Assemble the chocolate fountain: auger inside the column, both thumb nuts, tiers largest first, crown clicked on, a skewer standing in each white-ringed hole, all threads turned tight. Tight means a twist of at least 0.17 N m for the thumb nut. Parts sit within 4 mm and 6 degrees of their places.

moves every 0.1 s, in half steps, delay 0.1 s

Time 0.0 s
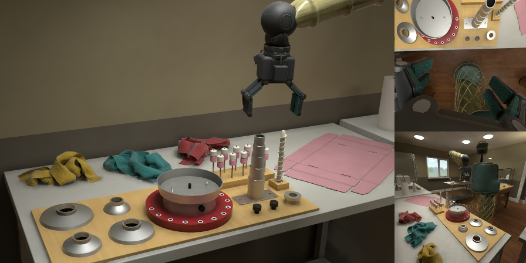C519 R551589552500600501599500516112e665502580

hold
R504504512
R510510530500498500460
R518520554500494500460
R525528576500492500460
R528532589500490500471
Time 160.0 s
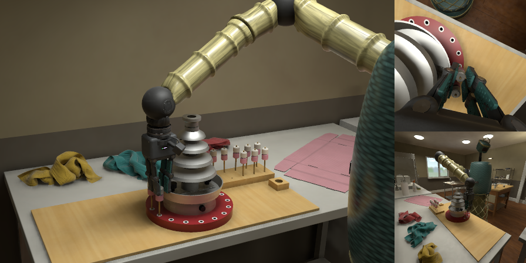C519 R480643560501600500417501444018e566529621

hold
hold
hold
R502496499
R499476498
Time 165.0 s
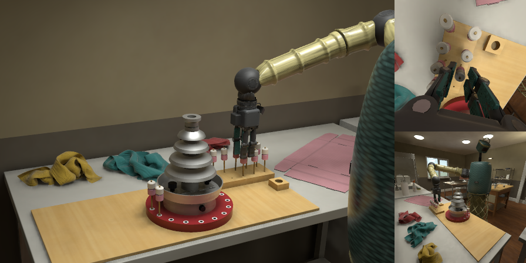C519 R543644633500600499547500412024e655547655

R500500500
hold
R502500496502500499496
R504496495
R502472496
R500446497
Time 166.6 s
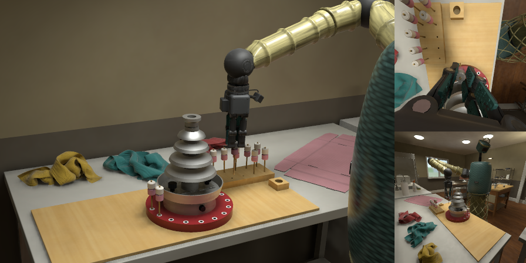C519 R532623597500600500510500401018e631529650

R470474405500538500500e426464476
R465476408498538501500
R457478414497538500500
R448480419500538500500
R433484425500536500500
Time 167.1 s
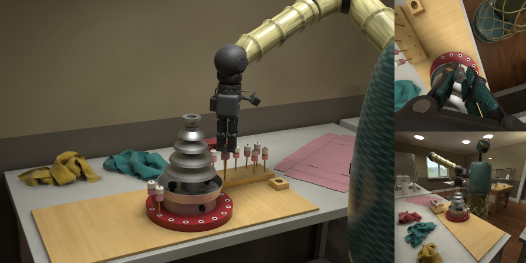C519 R522617572500600501474501403018e608518640

R421488432498534501500
R409500446498532501500e405494454
R404514460500526500500e406506456
R405532474500520500500e411520460
R415548484500514503500
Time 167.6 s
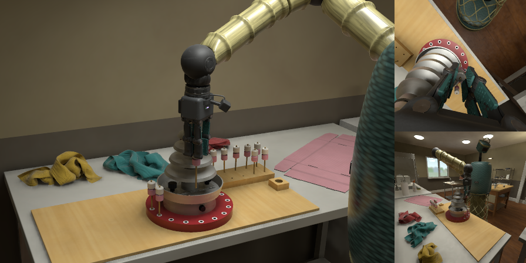C519 R499617556501600500447501415018e582517626

R444558492500508503500
R474560499
R492548503
R498532504
R498516501
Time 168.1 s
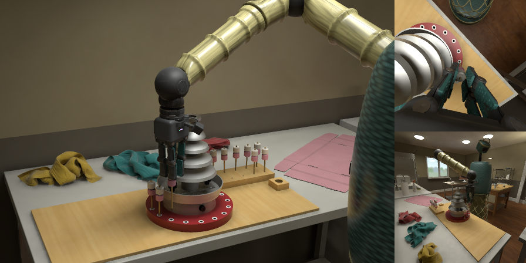C519 R488631554500600500443500418018e572524623

hold
hold
hold
hold
hold
R500500500
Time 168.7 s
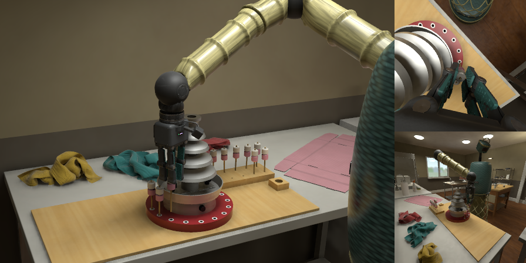C519 R488632554500600500443500418018e572524623

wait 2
R501510502501500502500
R502520503
R501524502
R500524500
R500520500
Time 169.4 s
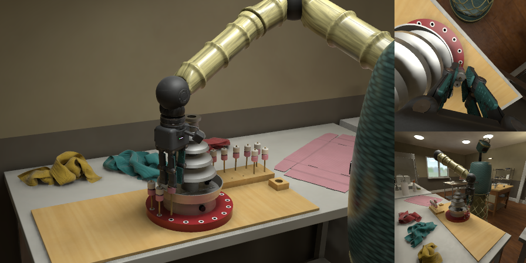C519 R488636555500600501443500418018e571526624

R502516499
R502512499
R502510499
hold
hold
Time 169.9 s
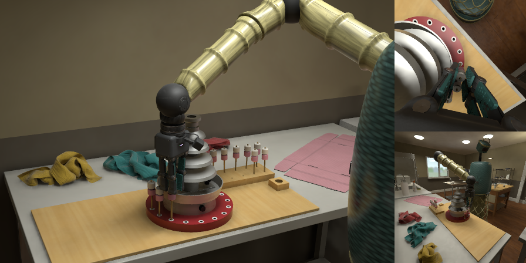C519 R488640555500600501443500418018e570528624

R499500498
hold
hold
hold
R502506496
R504512495
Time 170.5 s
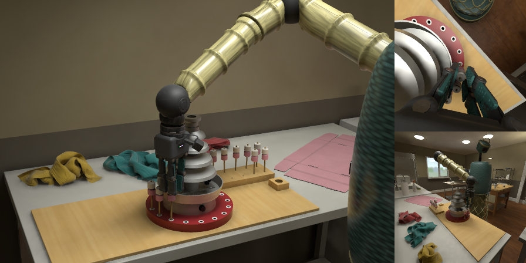C519 R488641555500600501443500418018e570528623

R502516496
R500514497499500498500
R500508497
R500504497
hold
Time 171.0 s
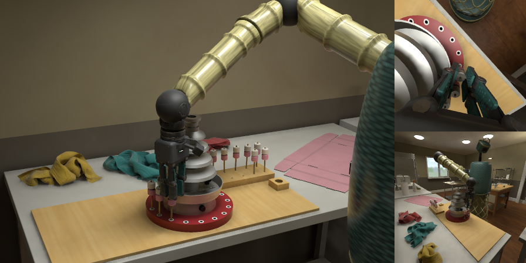C519 R489644554500600501443501418018e569529623

R500504497500500500510
hold
R500504500499500498508
R500500500
R500494500
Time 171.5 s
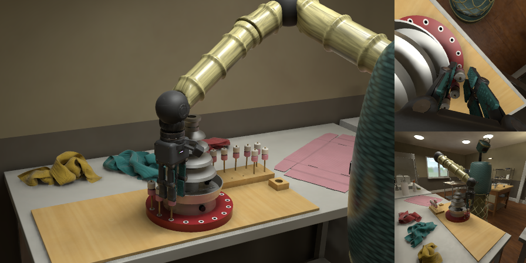C519 R489644554501600500443501418027e568530623

R502476499
R503454498
R518428497500498500500
R538416496500496500500
R568432496500494500500
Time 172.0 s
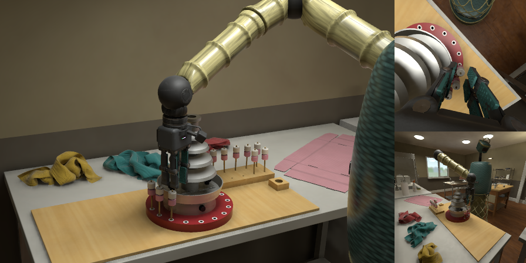C519 R493630553500600500444500417026e575521624

R591458501500490500500e570472532
R603484510500484500500e576488540
R606502520500480500500e580498542
R603510532499474498500e586510547
R596512547500470497500e593518550
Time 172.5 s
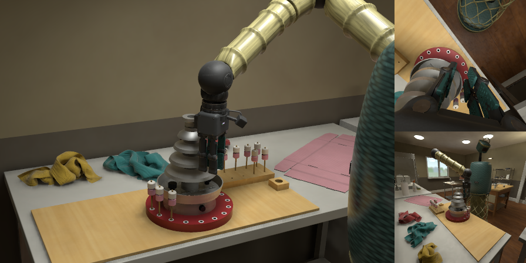C519 R520625558499600500458500409026e597518635

R585514566500466497500
R571514579499464498500
R556514590500462500500
R544514597502462499500
R533514603502462499500
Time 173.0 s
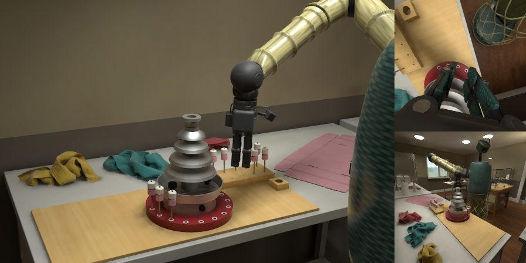C519 R538629580499600500491500400026e626526648

R526514606502464499500e592542525
R520514608502464499500
R520516608502466499500
R520514608502468499500
R520512608500470500500
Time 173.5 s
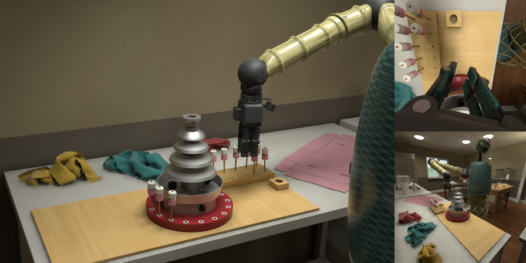C519 R544632610500600500524500403026e649536653

R524512605500472500500
R527512598503474500500e560532502
R529510581503480500500e551534501
R529508564502486499500e543526500
R522506546502490499500e532514499
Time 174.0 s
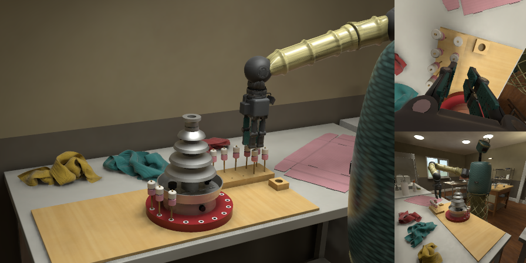C519 R551635634499600499545500410026e665545654

R515504526502494499500
R508502511
hold
hold
hold
R499498498
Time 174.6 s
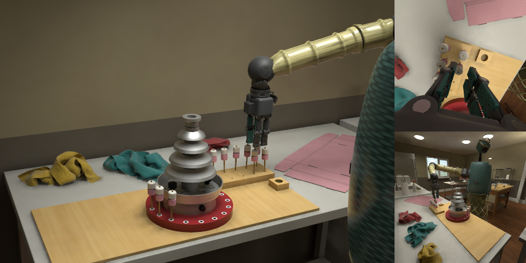C519 R553636638500600500547500412026e668546653

hold
R498498497
hold
R499498498
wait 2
R498512501
R497526502500498500500
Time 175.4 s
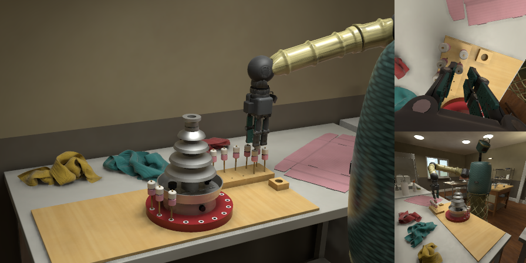C519 R553636638500600500547500412026e667546654

R497532502
R498532501
R502526499
R500516497
hold
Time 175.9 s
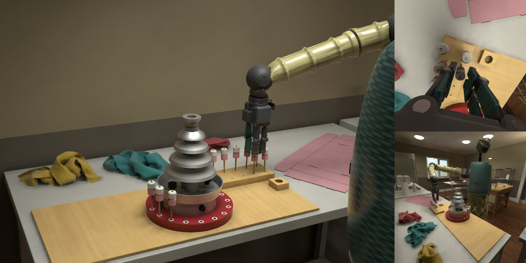C519 R552644639500600500548500412026e665547654

hold
R499500498500500500489
hold
hold
hold
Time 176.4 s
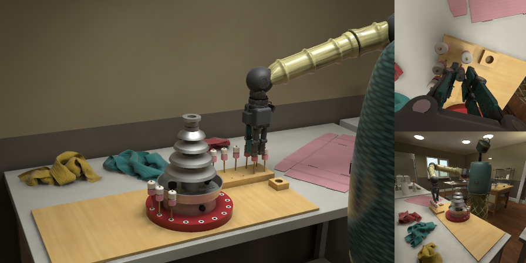C519 R552645639500600500548500412018e665547654

R502500499
R502500496500500500496
R504494495
R502472496
R499448496
R496448488
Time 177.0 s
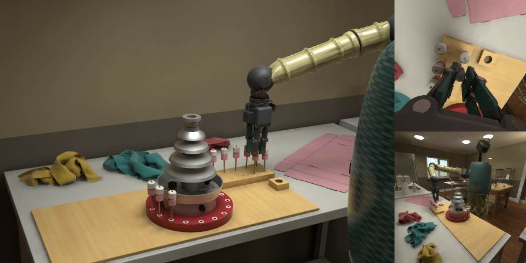C519 R553641638500600500548500412018e667546654

R491464474502504499500
R480480447500508500500
R475490421500512500500
R474496404500514500500e448480502
R477496397500516500500e443480501
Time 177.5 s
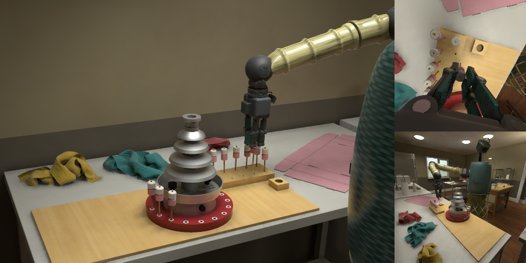C519 R549634625500600501541501409018e659540653

R480498397498520501500
R481498399498522501500
R481498399498522501500
R478498399500524500500
R474498399500526500500
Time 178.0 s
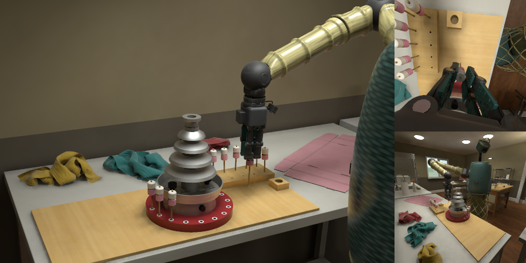C519 R544633597499600501523501403018e639532651

R468498401498526501500e407476483
R460496405498524501500e401480480
R454498410497524500500
R441500416497524500500
R431498422498524501500
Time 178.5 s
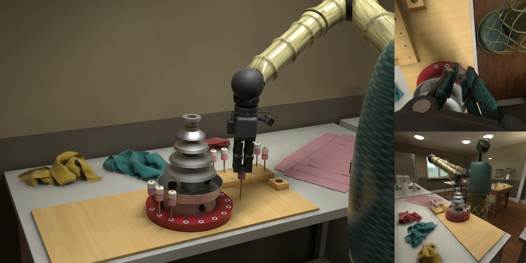C519 R534633571500600501499501400018e610525644

R422498434500522500500
R413498446501518502500e404496457
R410498458500516503500
R413498468498512501500
R424500480498508501500
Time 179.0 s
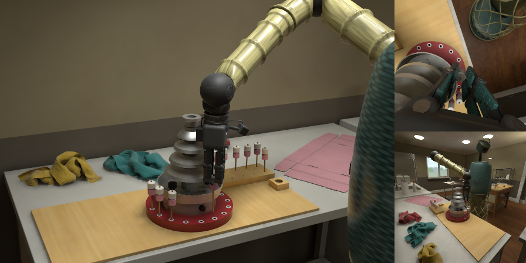C519 R512633555500600501481501402018e585524632

R437500487500506503500
R457500493501504502500
R473500498
R487498500
R496498501
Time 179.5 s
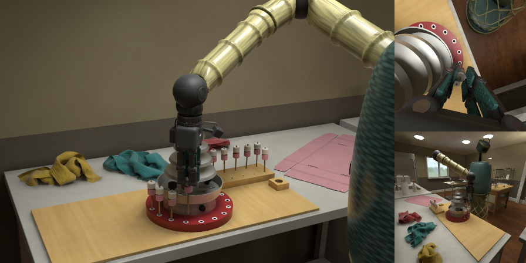C519 R499633552500600501477501403018e577524627

hold
R500500500
hold
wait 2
R503502500
hold
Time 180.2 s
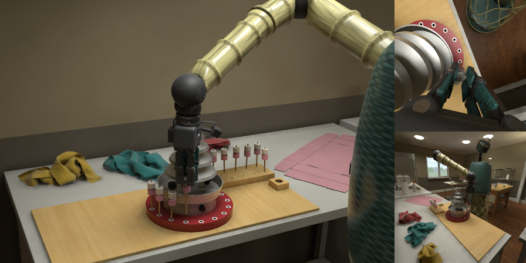C519 R499633552500600501477501403018e577525627

R500500500
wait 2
R498508501
R497516502497500500500
R498520501
R500520500
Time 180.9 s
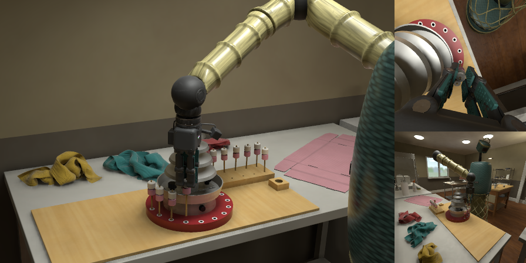C519 R498635552500600500477500403018e577527628

R500520500
R499516498
R500512497
R502510499
hold
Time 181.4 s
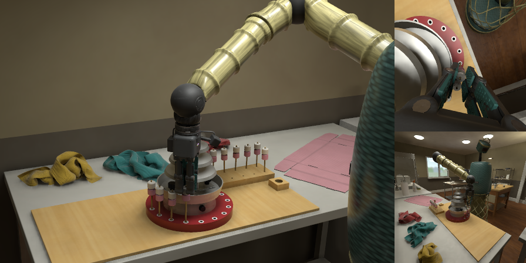C519 R498640552500600500477500403018e575529628

hold
hold
R500508497
R504516495
R504516495
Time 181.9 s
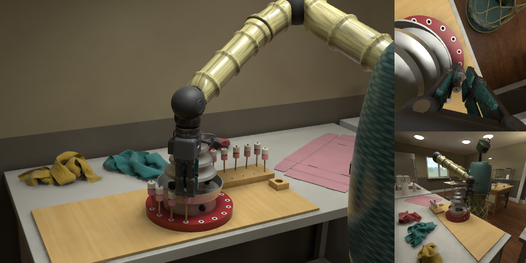C519 R499642552500600500477500403018e574529627

R502514496499500498500
R500510497
R502506499
hold
R502504499500500500510
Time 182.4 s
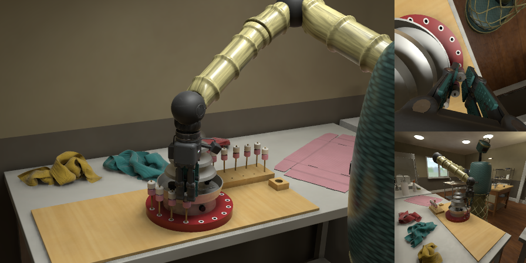C519 R499644552500600500477500403018e574530627

hold
R500502500500500500507
hold
R500496500
R499478498
